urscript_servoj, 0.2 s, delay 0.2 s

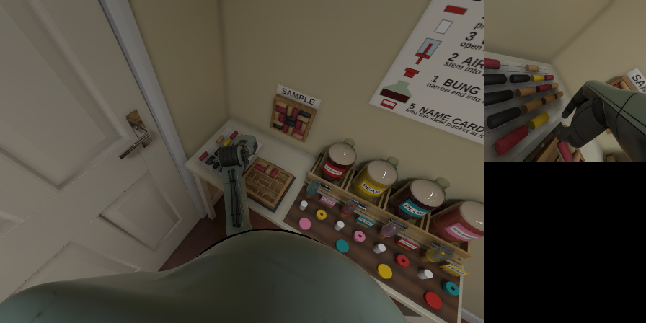R joints -28 8 110 -22 -76 8, 605 201 72, 20 -19 -96, 96 24 15, 10, tips 19 36 149, 21 77 150, 8 53 89, -13 48 80. Torso joints 552. Base. Head 21 55. Camera 97 26 802, 54 21 -82, 36 -93 0
servoj([-0.4948, 0.1447, 1.9199, -0.3792, -1.3205, 0.1420])
rq_move(232)
set_thumb([0.019, 0.036, 0.149])
set_index([0.021, 0.077, 0.150])
set_middle([0.008, 0.053, 0.089])
set_ring([-0.013, 0.048, 0.080])
set_torso([0.552])
set_base([0.000, 0.000, 0.0000])
set_head([0.3715, 0.9590])

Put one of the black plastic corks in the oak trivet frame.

servoj([-0.4588, 0.2650, 1.8047, 0.0070, -1.3455, -0.3596])
rq_move(233)
set_index([0.020, 0.077, 0.150])
set_ring([-0.013, 0.048, 0.079])
set_base([0.000, 0.000, 0.0001])
